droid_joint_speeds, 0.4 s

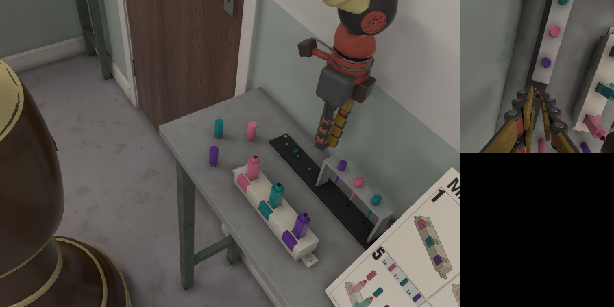R joints 35 36 24 69 0 50 41, 609 -397 120, 1 0 -100, -97 -24 -1, 10. Torso joints 261. Base. Camera 92 -730 729, 43 50 -76, 81 -59 7

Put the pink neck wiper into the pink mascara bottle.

[0.05, -0.40, 0.16, 0.42, 0.01, -0.18, -0.73, 0.94, 0.000, 0.000, 0.000, 0.000]
